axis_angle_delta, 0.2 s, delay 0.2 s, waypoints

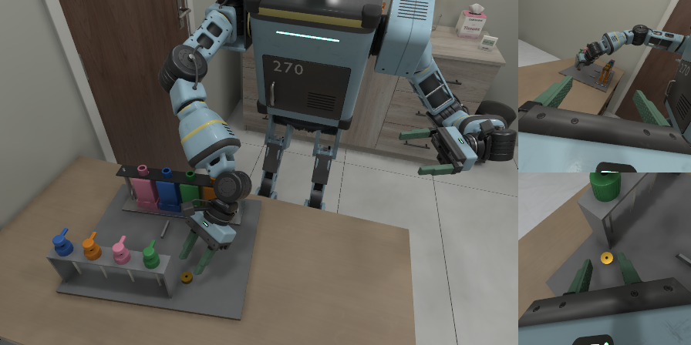R 677 -122 867, 58 -30 -76, -46 -89 0, 46. L 331 323 1052, 38 -92 -7, -92 -39 8, 110. Base. Camera 1041 139 1560, -70 -20 -69, -30 95 3

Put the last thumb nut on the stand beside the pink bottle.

right position: 0.4 -0.3 -1.0; rotation: 0.92 -0.06 0.39 0.2
left position: 0.0 0.0 -0.1
base: 0.0 0.0 0.0
